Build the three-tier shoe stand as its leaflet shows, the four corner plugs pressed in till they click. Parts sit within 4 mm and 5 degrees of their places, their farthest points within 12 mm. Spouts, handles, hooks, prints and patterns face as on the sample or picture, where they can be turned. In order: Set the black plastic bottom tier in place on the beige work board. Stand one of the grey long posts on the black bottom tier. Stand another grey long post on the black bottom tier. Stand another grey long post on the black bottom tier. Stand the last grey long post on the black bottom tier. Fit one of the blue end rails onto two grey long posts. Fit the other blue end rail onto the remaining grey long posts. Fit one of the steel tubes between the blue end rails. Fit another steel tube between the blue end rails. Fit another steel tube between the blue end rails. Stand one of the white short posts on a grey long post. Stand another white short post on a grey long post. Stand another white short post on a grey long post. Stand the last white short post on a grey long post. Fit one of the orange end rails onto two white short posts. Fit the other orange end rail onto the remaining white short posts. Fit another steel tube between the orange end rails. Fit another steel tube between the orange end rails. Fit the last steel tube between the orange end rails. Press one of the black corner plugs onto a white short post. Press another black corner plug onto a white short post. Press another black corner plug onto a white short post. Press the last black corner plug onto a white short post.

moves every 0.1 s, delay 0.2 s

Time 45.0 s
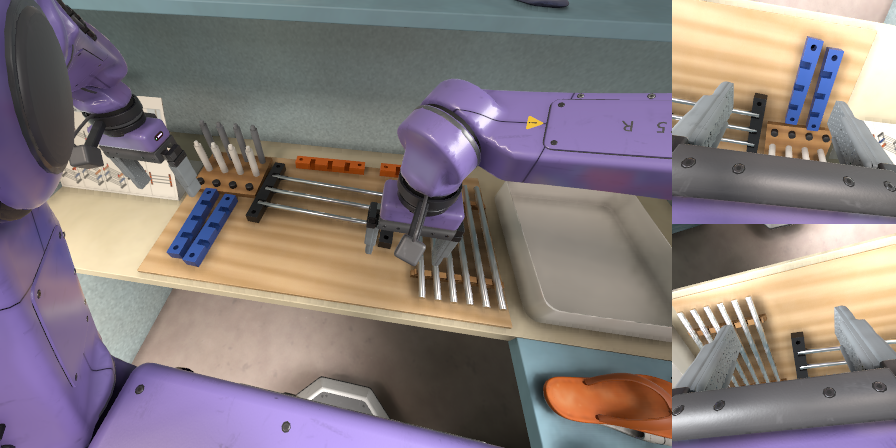C553 R526592308500600500402500520094e598523268 L421588341500600500402500519094e464506274 E511554

hold
R504504500 L502504501500502500500
R512509499 L505511502500504500500
R525520499 L511523505500509500500e496501506
R539530499 L517535507500514500500e490500510
R549539499 L521543509500519500500
R555543499 L522546510500521500500
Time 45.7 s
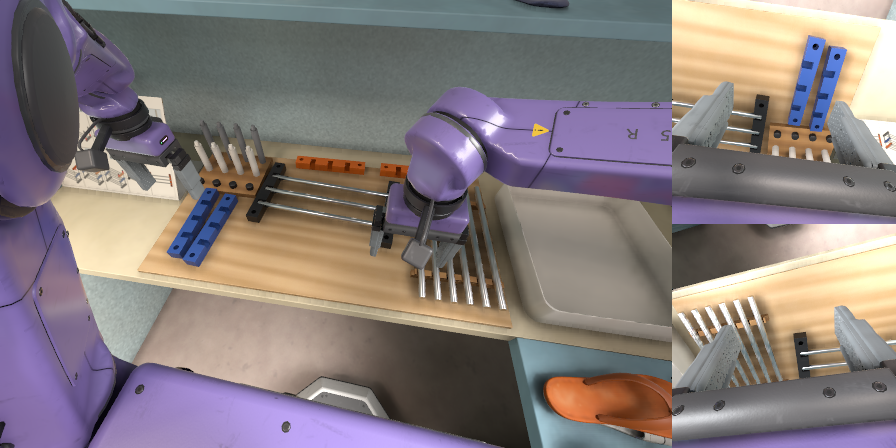C553 R529594308500600500402500520094e601524267 L423591342500600500403500524094e464507275 E511554

R557545498 L522546510500522500500
R558545498 L521546510500523500500
R557545498 L521545510501523500500
R557545498 L520544510501523500500
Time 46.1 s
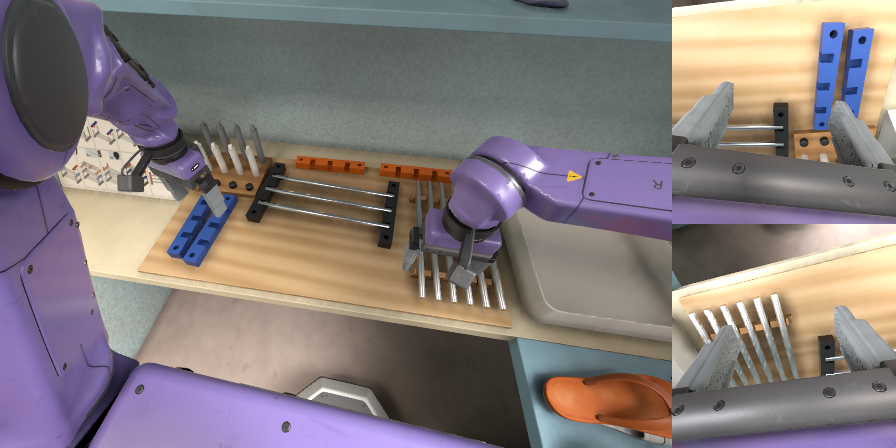C553 R548610308499600500402499520094e615535259 L430608345500600499412500548094e460509282 E511554

R557545498 L521544510501523500500e498515526
R558546498 L521545510500523500500e499517527
R558545498 L522546510500522500500e499520529
R557544498 L522547511501521500500e499522529
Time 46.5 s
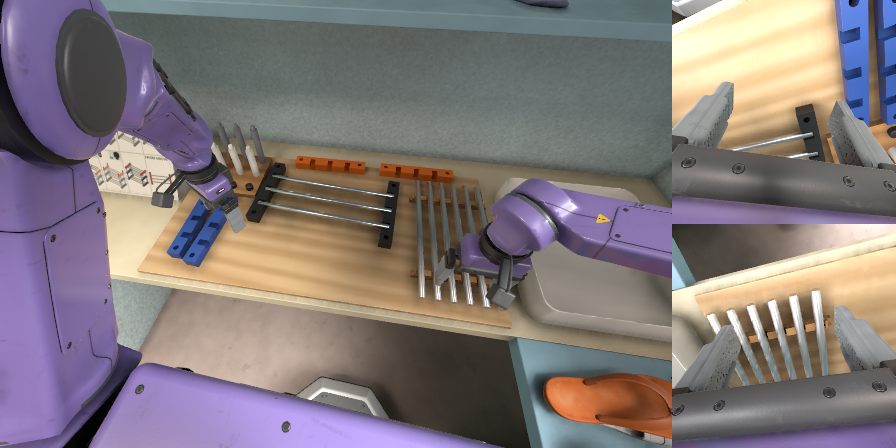C553 R565623308499600500402499520094e623542252 L436621349500600500426500567094e459512289 E511554

R550538499 L520543509501518499500e499521526
R539530499 L516535507501514499500
R526519499 L510522505500509500500
R513510500 L505511503
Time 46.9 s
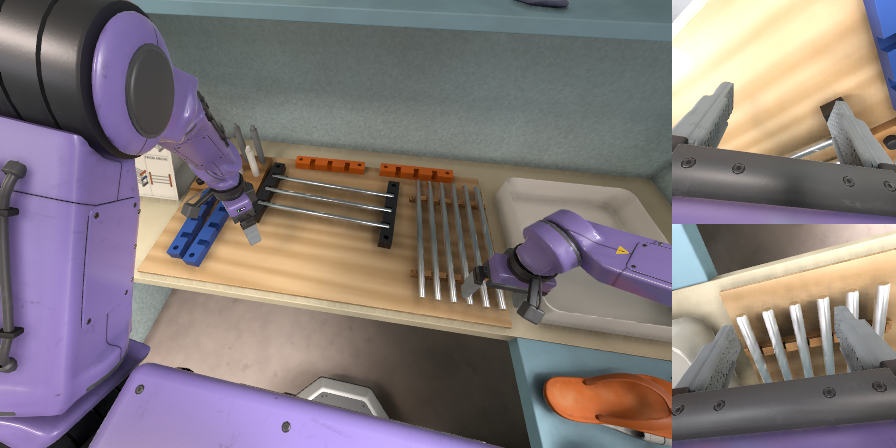C553 R585639307499600500402499520094e629553242 L444638352500600500446500584094e458520300 E511554

L501504501500502500500
hold
hold
hold
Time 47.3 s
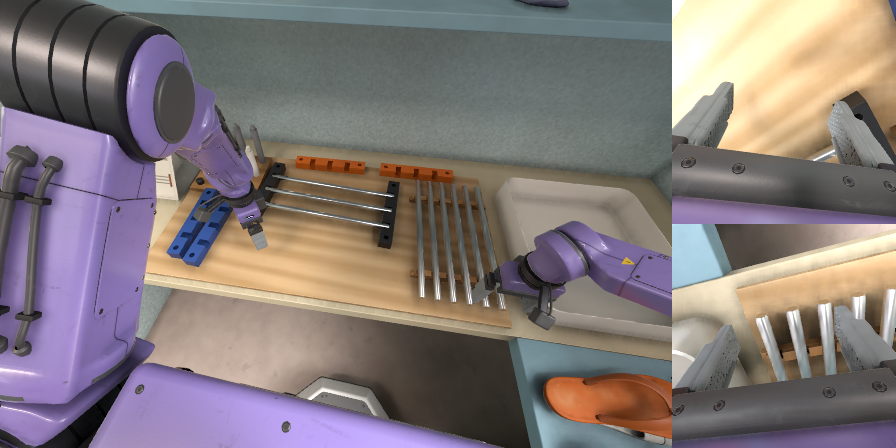C553 R590643307500600500402500520094e630554241 L446642353500600500451500587094e459522302 E511554

B501500500
B509500503
B522500509
B537501515
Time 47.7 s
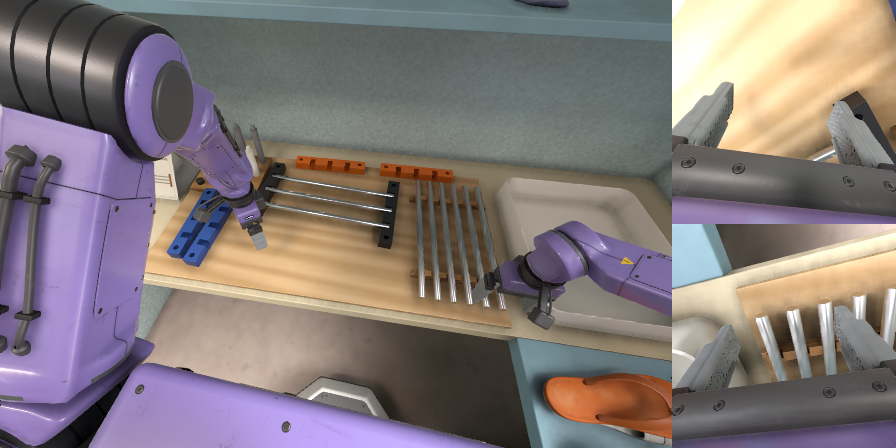C553 R590643307500600500402500520094e630554241 L446643353500600500452500587094e458522302 E511554

B549501520
B558501522
B561501523
B560501524
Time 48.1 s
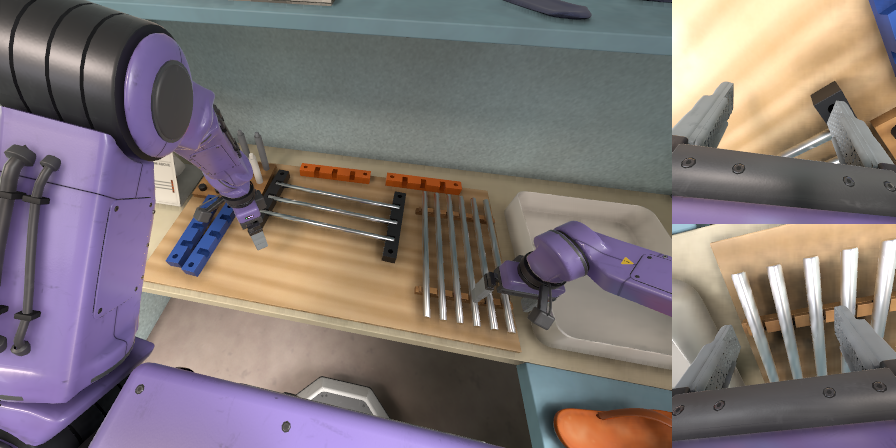C553 R590642307500600501402500520094e630554242 L446642354500600500451500587094e458522303 E511554

L499499498 B555501522
B546501518
R500499498 L500499499 B534501513
B519500506
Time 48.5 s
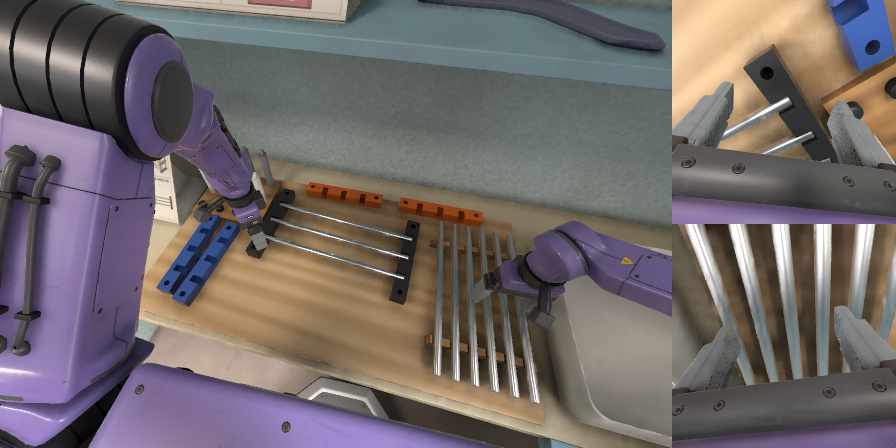C554 R590643307500600500402500520094e630554241 L446643353500600500451500587094e458522302 E511554

hold
hold
hold
hold
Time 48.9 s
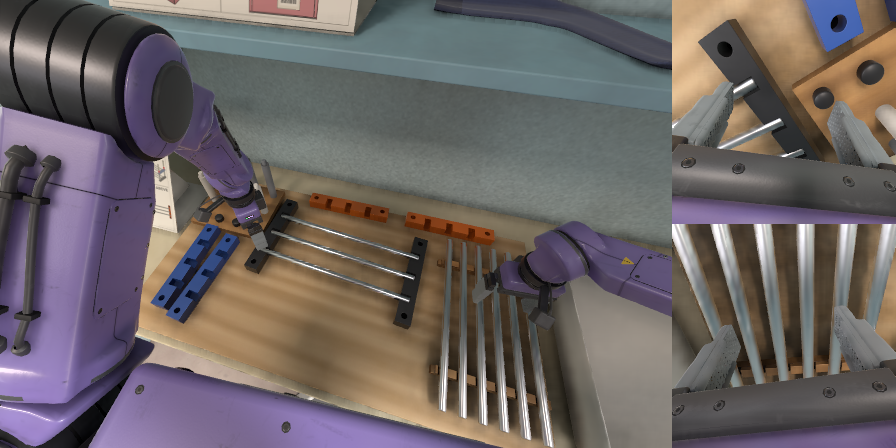C554 R590643306500600500402500520094e630554240 L446643353500600499451501587094e458522301 E511554

hold
L500501501
hold
hold
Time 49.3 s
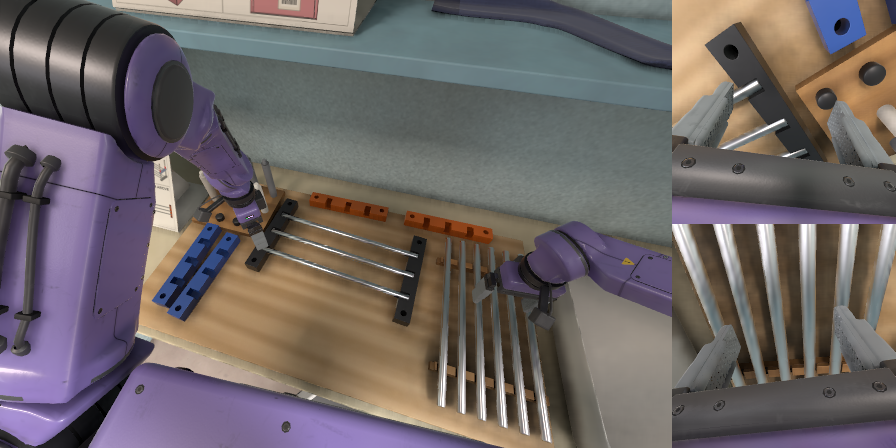C554 R590642307500600500402500520094e630554240 L446643353500600500451500587094e459522302 E511554

hold
hold
hold
E506507
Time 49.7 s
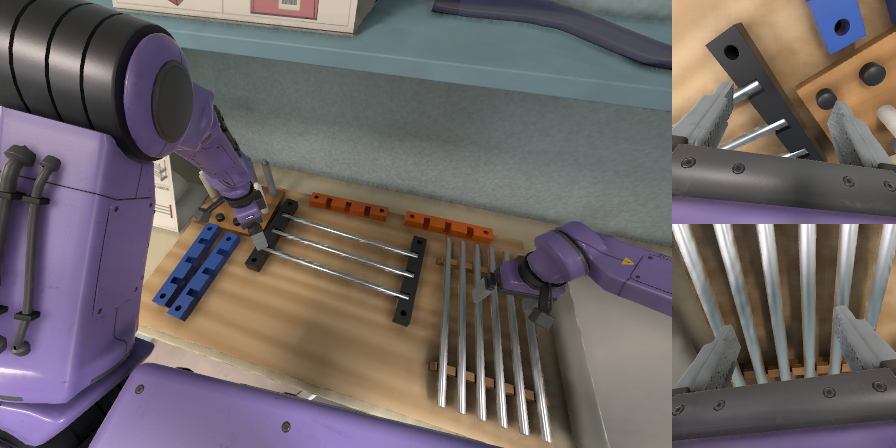C553 R590642307500600500402500520094e630554241 L446642353500600500451500587094e459522302 E511554

E520524
E534541
E537544
hold
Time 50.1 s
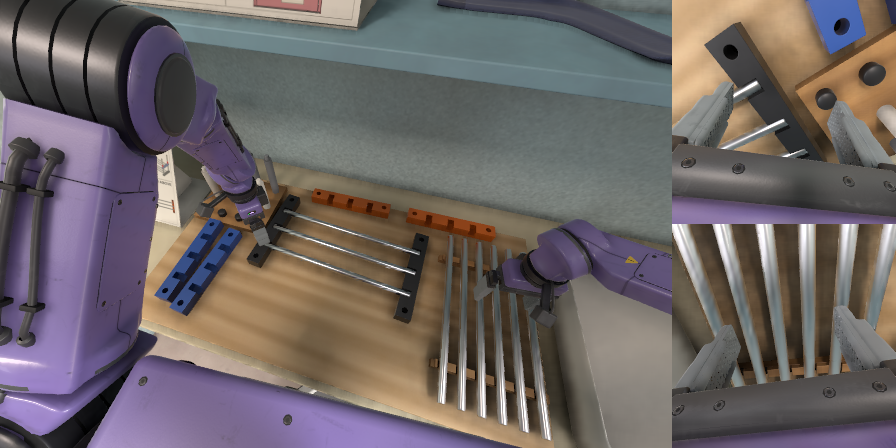C555 R591642305500600500402500522094e630554238 L449642355500600500453500589094e460522304 E513555

hold
hold
hold
hold
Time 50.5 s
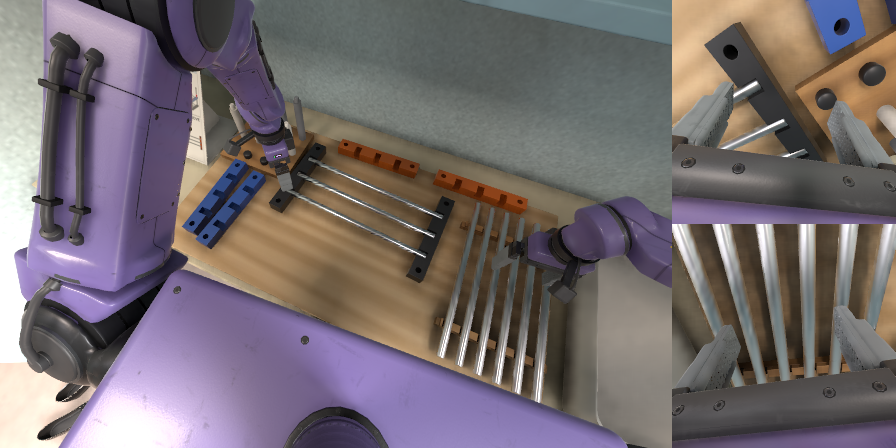C564 R599640296500600500406500534094e630552224 L464640363500600500465500594094e469520310 E520564

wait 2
L506495496500503500460
L514489491500506499460
L528481484500511499464
L540475479501515499500
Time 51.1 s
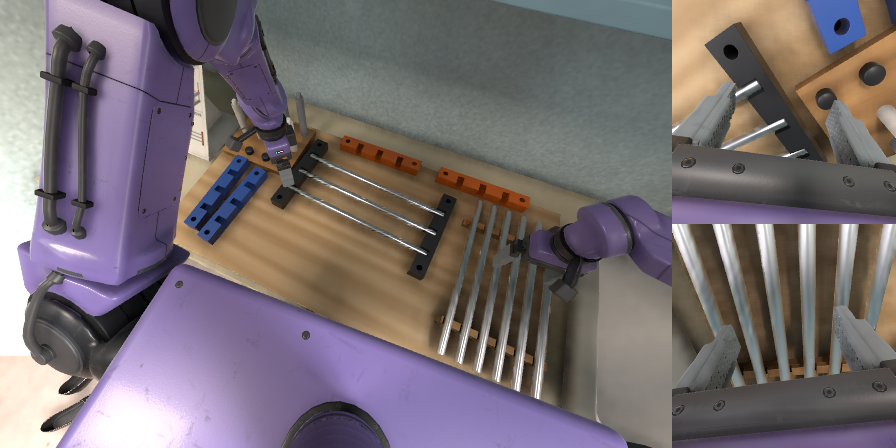C564 R600640295500600500406500534094e630552224 L465639362500600500467500594059e470519309 E520564

L551475476501519499500e506482471
L556478476500522498500e501484476
L557484479500523497500e496489486
L556490482499523495500
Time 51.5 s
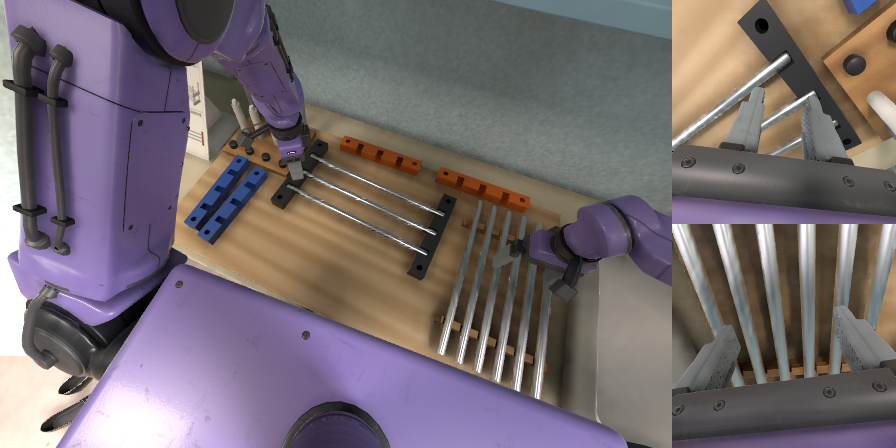C564 R599640295500600500406500534094e629552224 L479632356501600501483500599038e472513300 E520564

L553497485499523494500
L551502487499523493500
L549509488499523492500
L546515489498522491500
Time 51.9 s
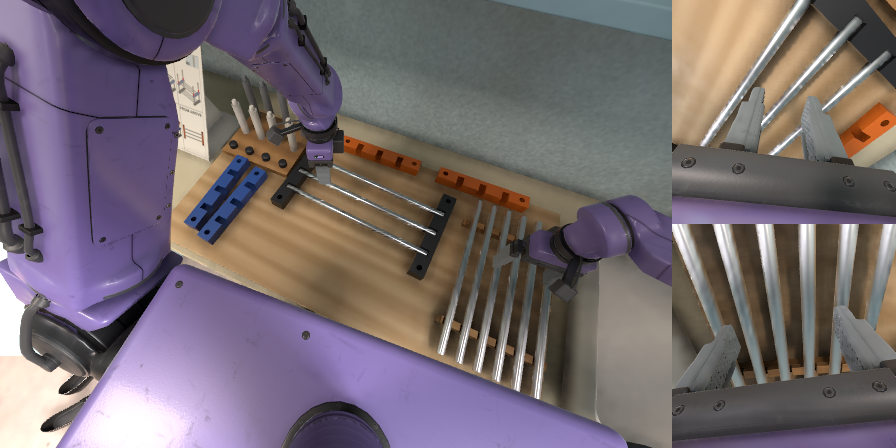C564 R600640295500600500406500534094e629552224 L495629350505600499507500600038e471512298 E520564

L542524491497522491500
L536531493497521492500
L526533495498517494500
L516529497498513495500
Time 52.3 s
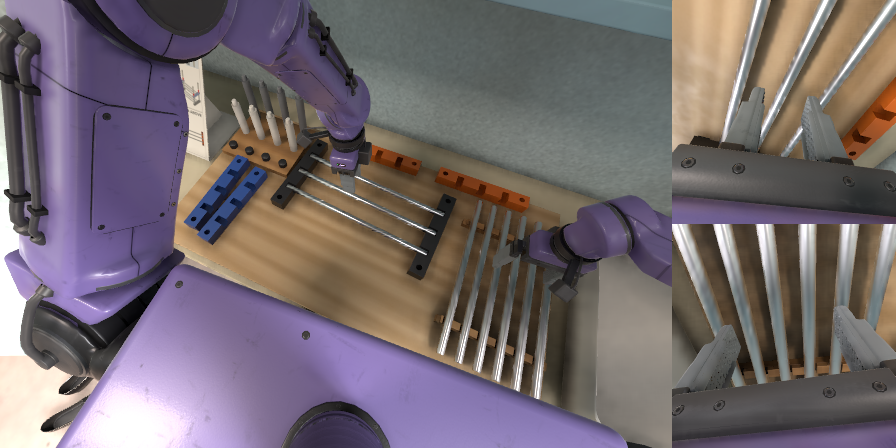C564 R599640295500600500406500534094e629552224 L512634346514599494535501594038e471518307 E520564

L507519498
hold
hold
hold
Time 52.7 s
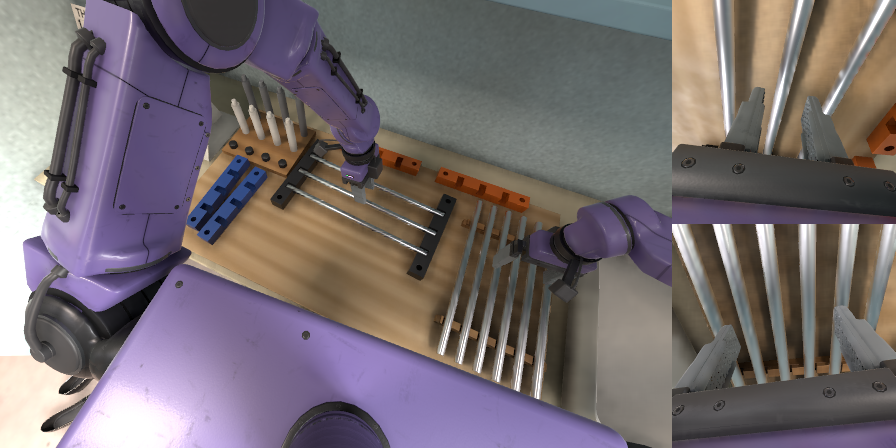C564 R599640295500600500406500534094e629552224 L518643345518598489549501587038e472524313 E520564

hold
L500510499
L501519499501500500500e509511504
L501524499
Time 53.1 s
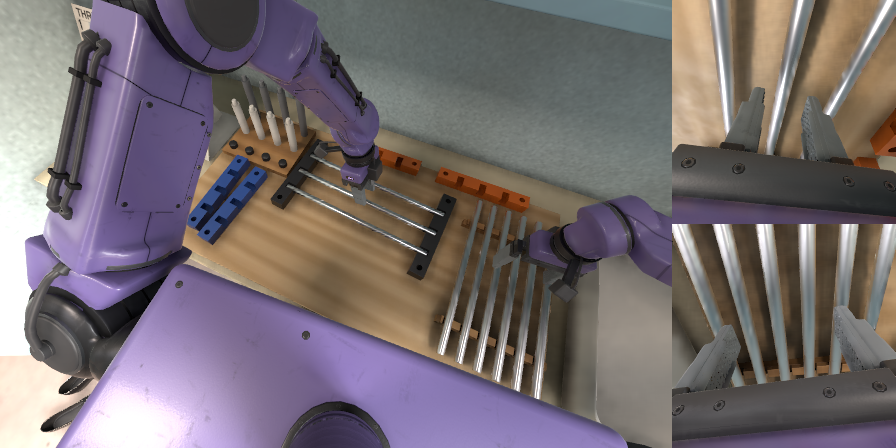C564 R599640295500600500406500534094e629552224 L518644345518598489549500587038e472524313 E520564

L501522499
L500515500
hold
hold
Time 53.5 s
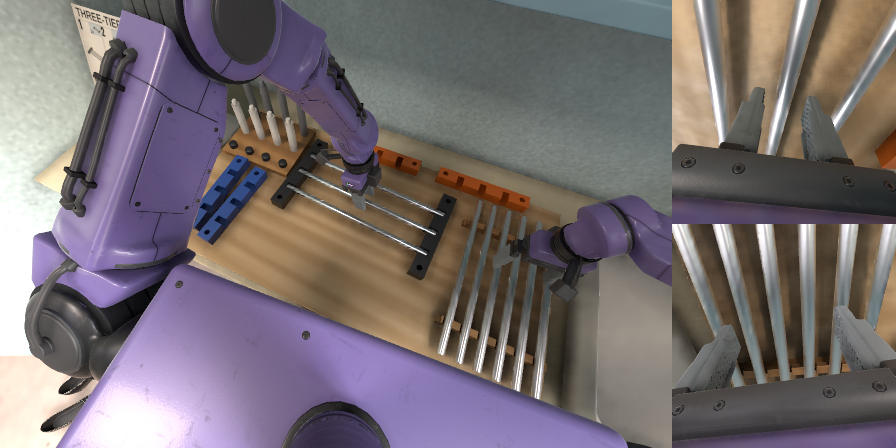C564 R599640295500600500406500534094e629552224 L518650345518598490549500587038e474528315 E520564

L499500500500500500462
hold
hold
hold
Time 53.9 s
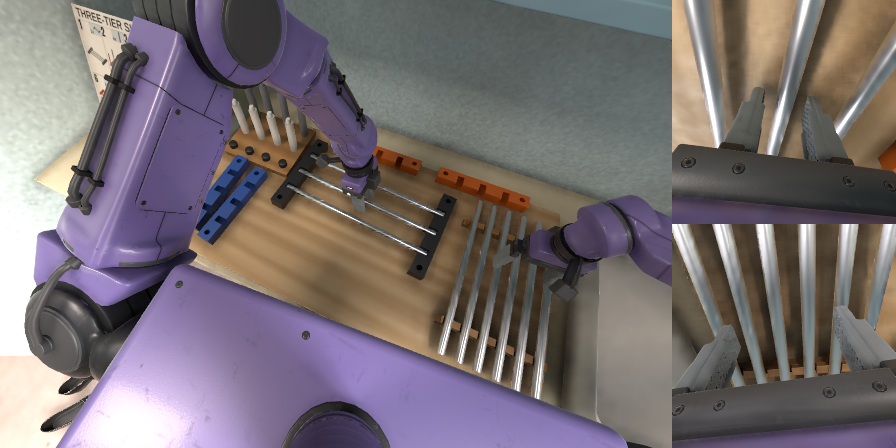C564 R600640295500600500406500534094e629552224 L518652345518598490549500587037e475529316 E520564

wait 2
L501496501
L500491500
L498486496500501500500
L495482490
L488483475500504500500
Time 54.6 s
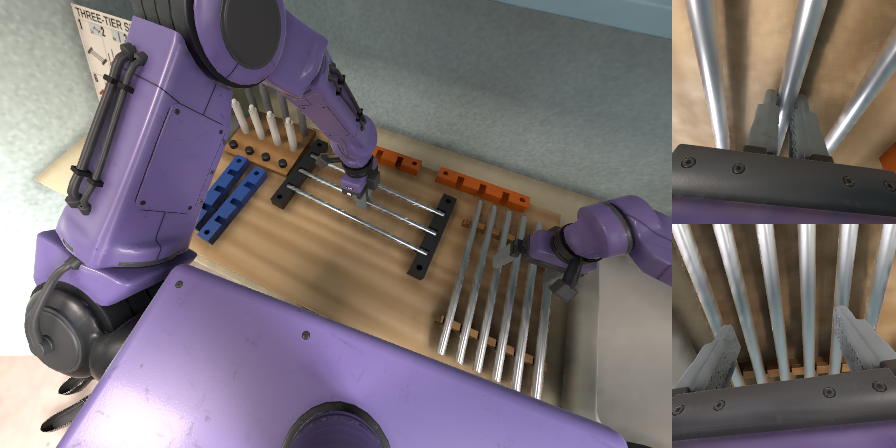C564 R599640295500600500406500534094e629552223 L518652344518598490549500587016e474528315 E520564

L481483462500506500500
L475489451500506500500
L473494447500505500500
L477503454
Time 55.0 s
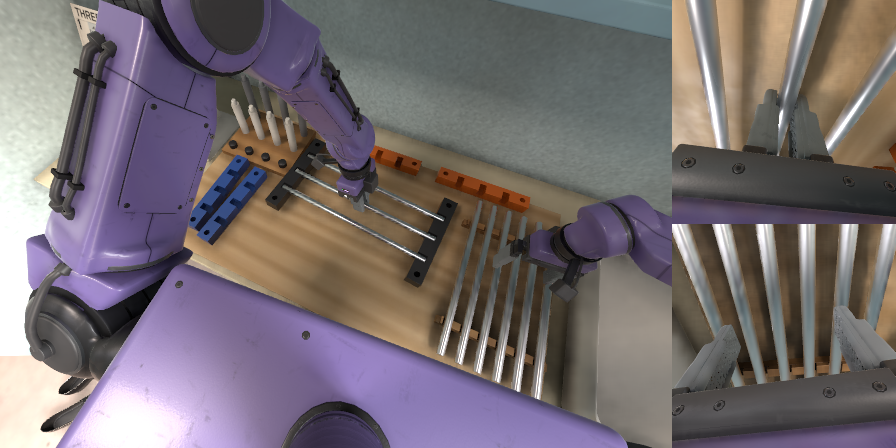C564 R599640295500600500406500534094e629552224 L515648338518598490552500586016e472523312 E520564

L482508465
L490509480
L495508491
L498506497
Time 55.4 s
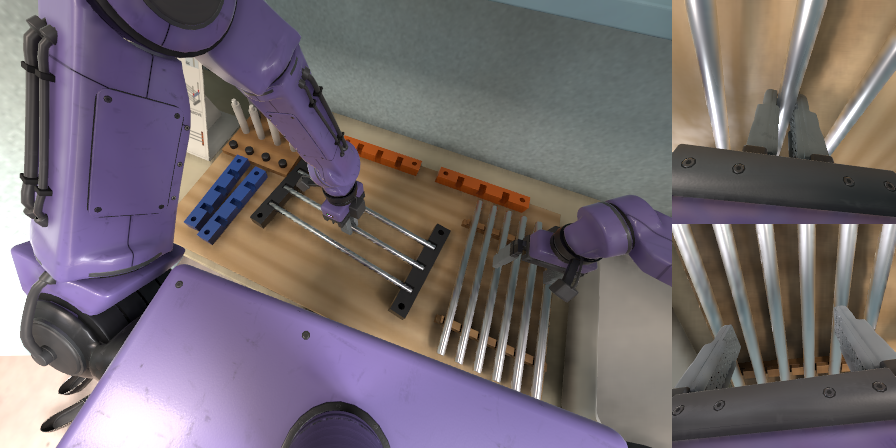C564 R600640295500600500406500534094e630552224 L507648323517598490555499583016e469518309 E520564

L499504499
L499501499
hold
hold
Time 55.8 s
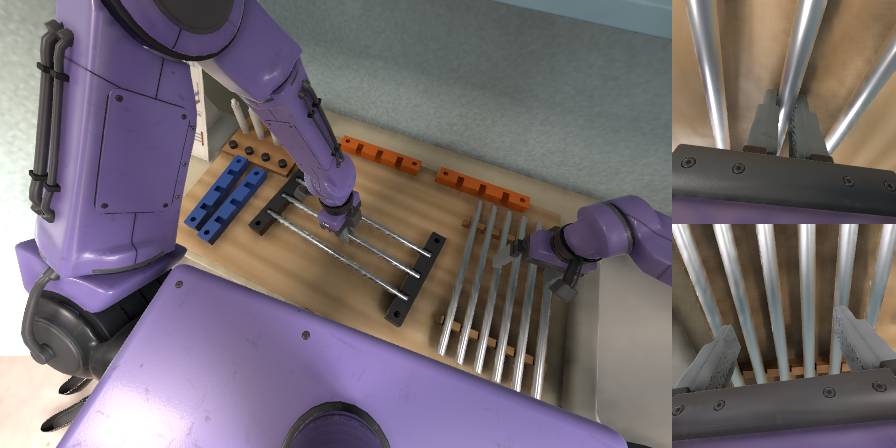C564 R599640295500600500406500534094e629552224 L506652321517598489555500583016e469520311 E520564

L500496500
hold
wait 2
L500500500500500500522
hold
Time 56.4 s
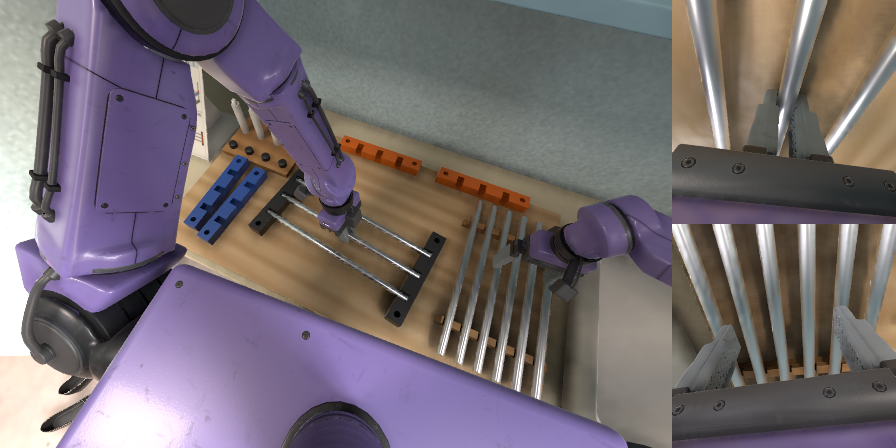C564 R599640295500600500406500534094e629552224 L506652321517598489555500583016e469520311 E520564

hold
hold
hold
hold
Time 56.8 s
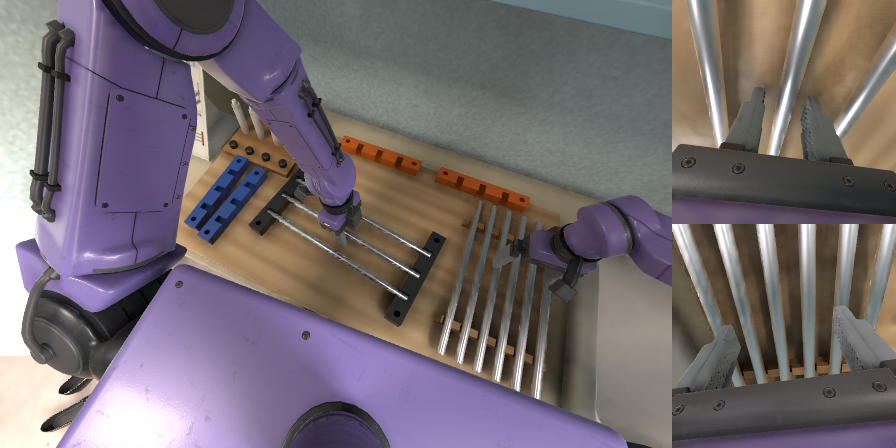C564 R599640295500600500406500534094e629552224 L506652321517598489555500583038e469520312 E520564

hold
L500493499
L499485499
L498472500
L495461501500501500500
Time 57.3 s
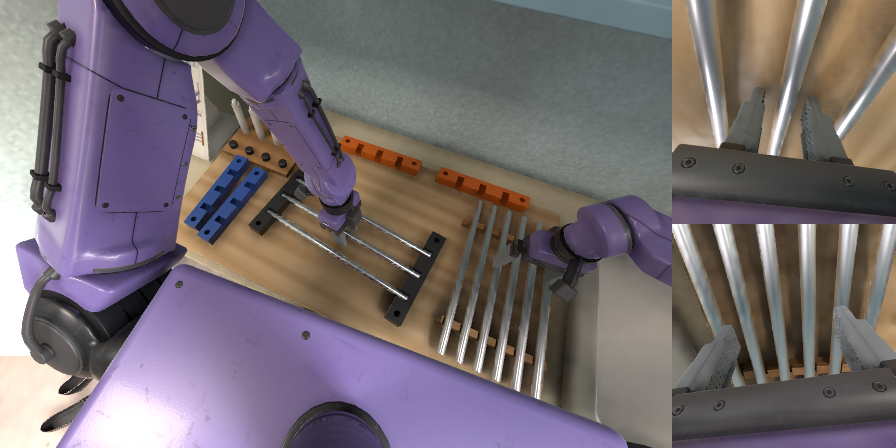C564 R599640295500600500406500534094e629552224 L506652321517598489555500583038e469520311 E520564

L486453504
L475451508499501500500
L463454514498501498500
L454459520497501497500e447481483
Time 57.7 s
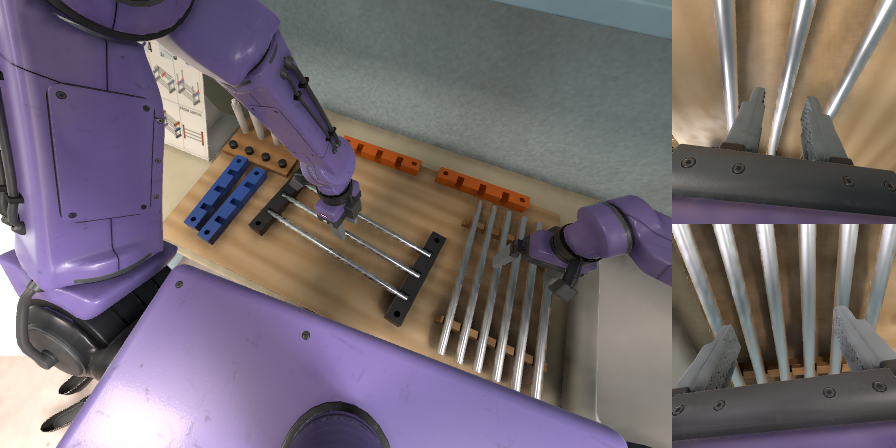C564 R599640295500600500406500534094e629552224 L504640321517598489556500583038e463512304 E520564

L449466527497502496500
L448472532496502496500
L449479538497502496500
L451484544497501497500
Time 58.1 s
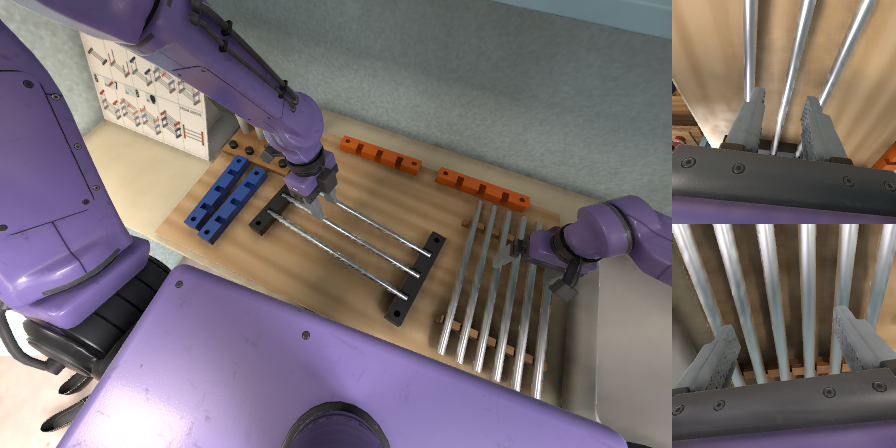C564 R600640295500600500406500534094e629552224 L491626327520597487557500582038e446505298 E520564

L453490550498501498500
L457493555499502499500
L461497559500502501500e491518525
L466500562502502503500
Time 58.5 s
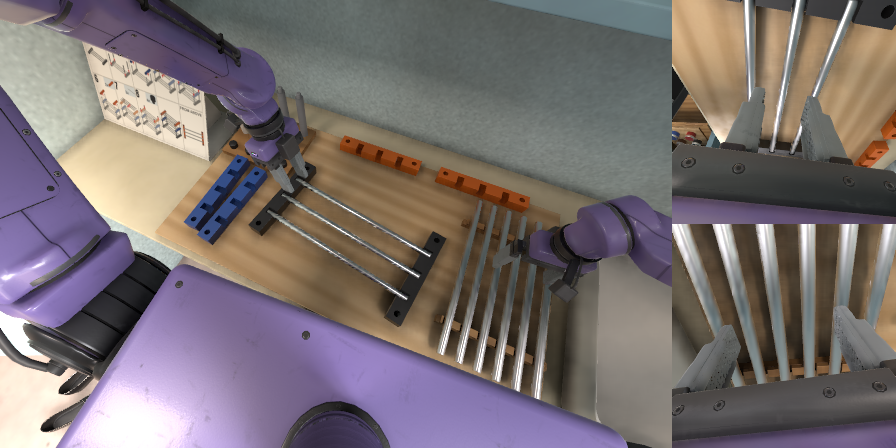C564 R600640295500600500406500534094e630552224 L473619343525595483558500581038e430508302 E520564

L471501565503502505500
L475501567505502507500
L479501569506502508500
L482500570507502509500
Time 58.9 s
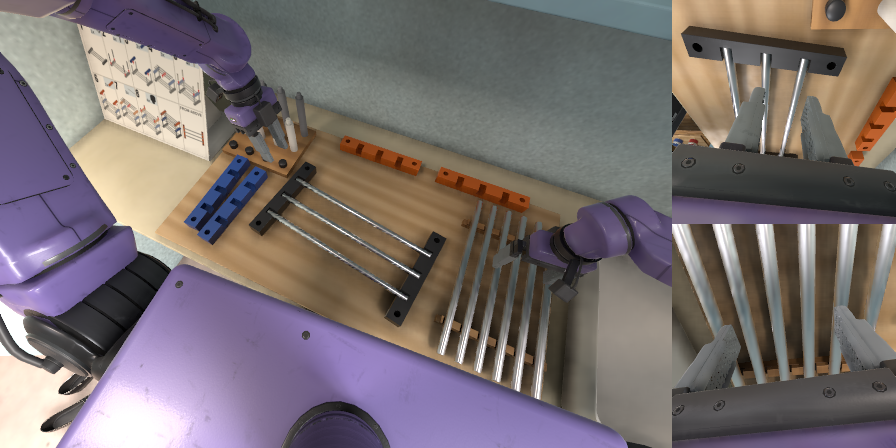C564 R600640295500600500406500534094e629552224 L462619363522596484561500580038e430515311 E520564

L484499571508502510500
L486497572509502510500
L487494571508502510500
L488492569508502508500
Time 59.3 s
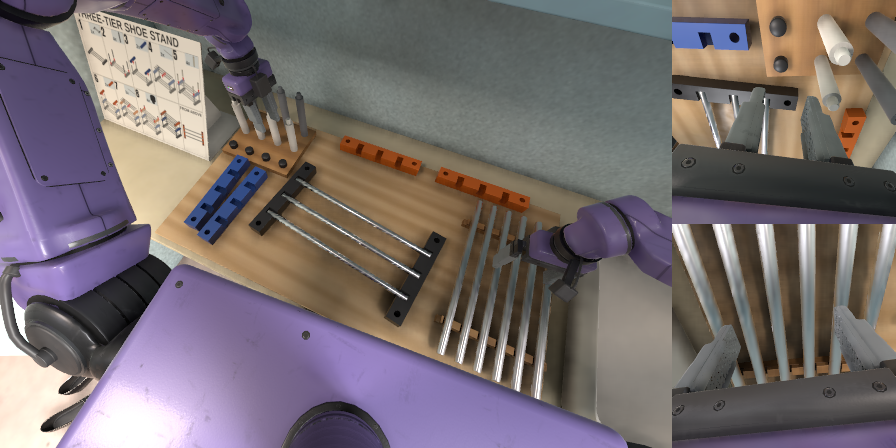C564 R600640295500600500406500534094e630552224 L456618386511599490562501578038e436524321 E520564

L488491562506501507500
L489493553505501505500
L491498539
L494503527
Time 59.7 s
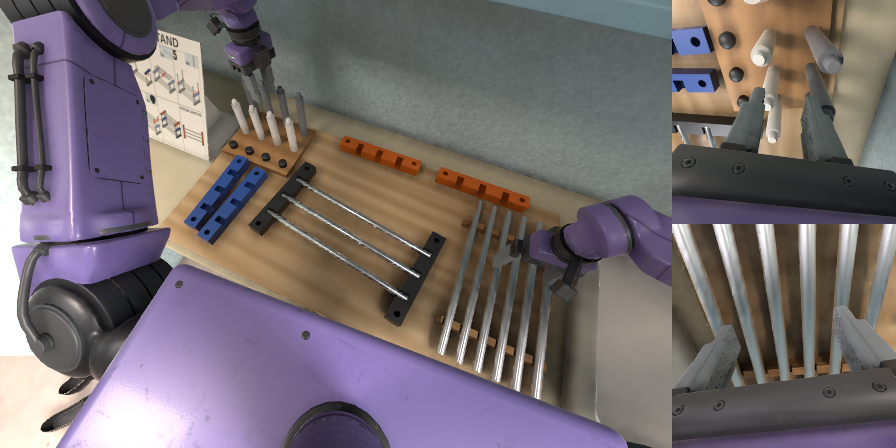C564 R599640295500600500406500534094e629552224 L452616406503600496564501577038e440535328 E520564

L496504515502500501500
hold
hold
hold
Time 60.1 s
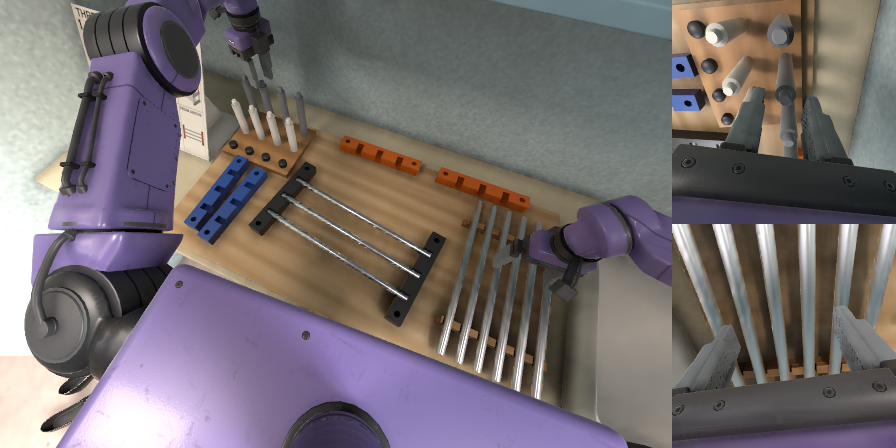C564 R600640295500600500406500534094e629552224 L450616417500600499564501577038e443550334 E520564

hold
hold
L500508500
L500517500
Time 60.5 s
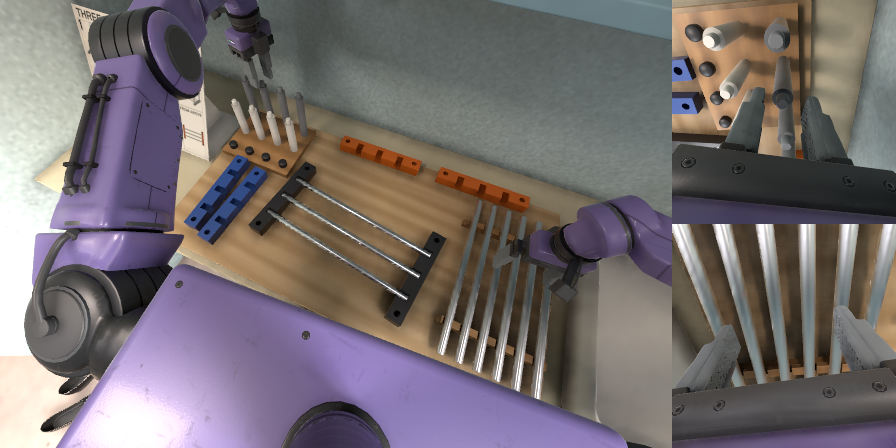C564 R599640295500600500406500534094e629552224 L450616417500600500564500577038e443550334 E520564

L500527499
L499532500
L499529500
L500523500
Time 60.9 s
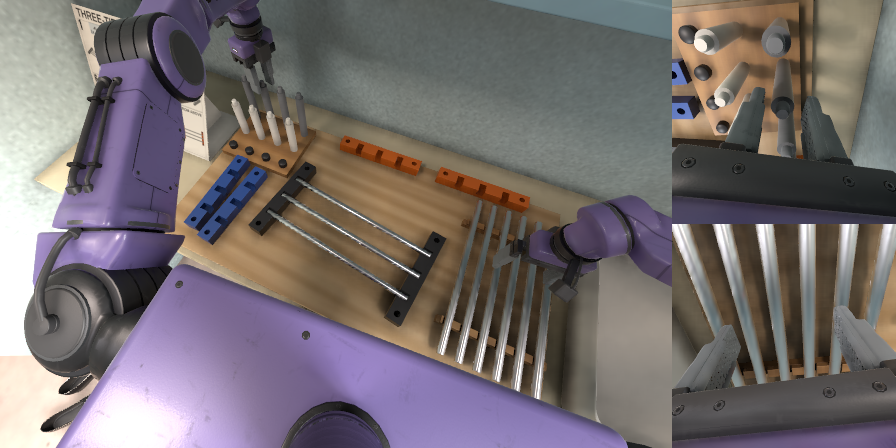C564 R599640295500600500406500534094e629552224 L450623417500600500564500577038e443552335 E520564

L500513500
hold
hold
L500500500500500500462
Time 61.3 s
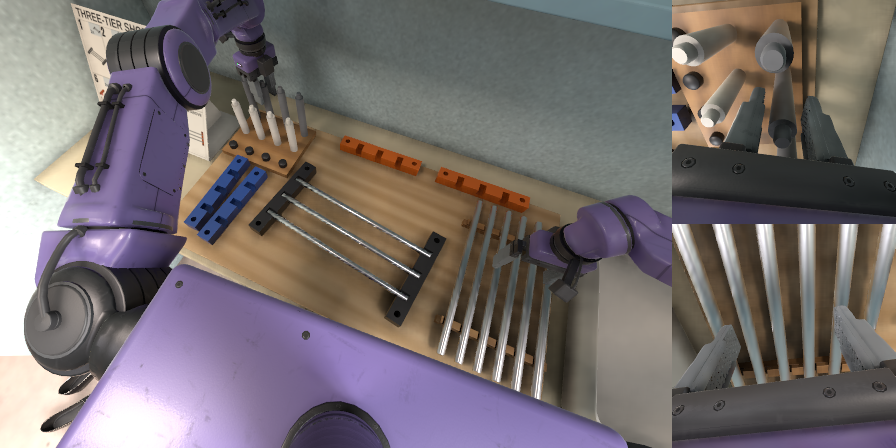C564 R600640295500600500406500534094e629552224 L449629417500600500564500577038e443555336 E520564

hold
hold
hold
hold
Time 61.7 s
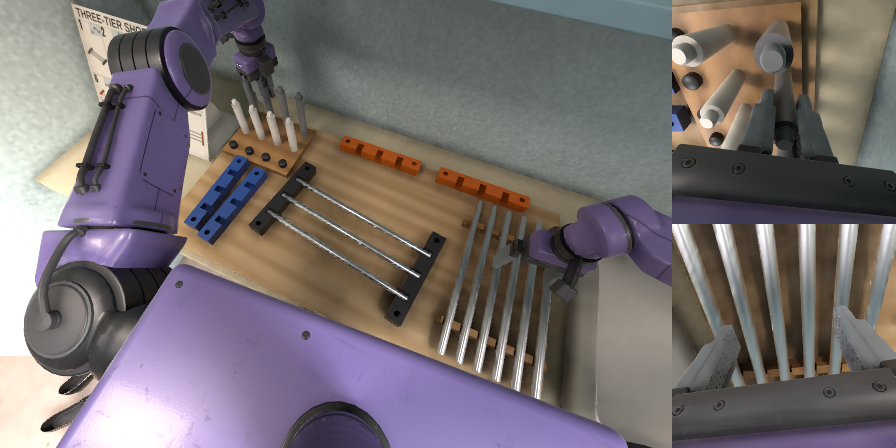C564 R600640295500600500406500534094e629552224 L449629417500600500564500577021e443555336 E520564

hold
L500494500
L500487499
L500479497
L500476493
L500479485500498500500
L500485474500496500500
